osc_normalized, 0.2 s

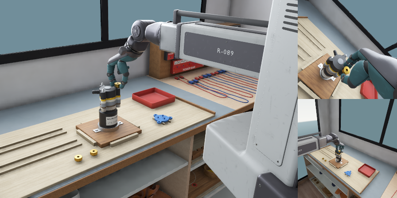R 618 290 200, -1 0 -100, 86 51 -1, 24, tips 16 28 121, 24 66 122, 7 68 123, -8 29 67, -17 31 58. Base. Camera -399 533 572, 87 -31 -38, -32 -95 3

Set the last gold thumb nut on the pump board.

[0.001, 0.001, 0.004, 0.005, -0.007, -0.185, 0.44, 0.000, 0.000, 0.000, 0.000, 0.009, 0.006, 0.000, 0.000, 0.000, 0.000, 0.003, 0.008, -0.001, 0.002, 0.019, 0.000, 0.000, 0.000]
